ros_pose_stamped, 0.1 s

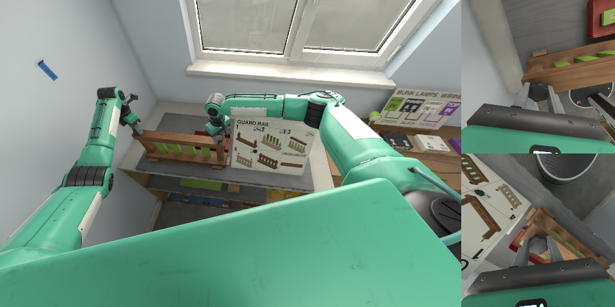R 612 -68 1017, 0 0 -100, -48 88 0, 35. L 764 340 1015, 0 0 -100, -68 -73 0, 36. Base. Camera 126 -15 1625, 53 -12 -84, -22 -97 0
right_pose: {position: {x: 0.6121, y: -0.0683, z: 1.0166}, orientation: {x: 0.248, y: -0.969, z: 0.001, w: 0.002}}
right_gripper: {position: 0.0353}
left_pose: {position: {x: 0.7640, y: 0.3396, z: 1.0154}, orientation: {x: 0.930, y: -0.368, z: 0.001, w: 0.002}}
left_gripper: {position: 0.0356}
base: {forward: 0.0000, left: 0.0000, turn_left: 0.000}

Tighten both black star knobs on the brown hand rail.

right_pose: {position: {x: 0.6123, y: -0.0678, z: 1.0167}, orientation: {x: 0.067, y: -0.998, z: 0.001, w: 0.003}}
right_gripper: {position: 0.0000}
left_pose: {position: {x: 0.7639, y: 0.3393, z: 1.0151}, orientation: {x: 0.845, y: -0.535, z: 0.000, w: 0.003}}
left_gripper: {position: 0.0004}
base: {forward: 0.0000, left: 0.0001, turn_left: 0.000}
